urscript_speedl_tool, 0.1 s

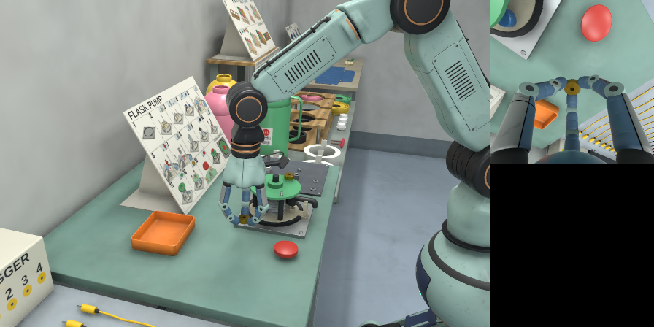R 4 474 772, 0 100 1, -10 1 -99, 20, tips 0 -18 146, 16 9 146, -15 9 146. Base. Camera 568, 1 41 91, 100 -1 0

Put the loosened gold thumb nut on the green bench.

speedl(in_tool([-0.064, 0.199, 0.087, 0.00, 0.00, 1.85]), a=5)
rq_move(246)
set_thumb([0.000, 0.000, 0.000])
set_index([0.000, 0.000, 0.000])
set_middle([0.000, -0.010, -0.009])
set_base([0.000, 0.000, 0.00])
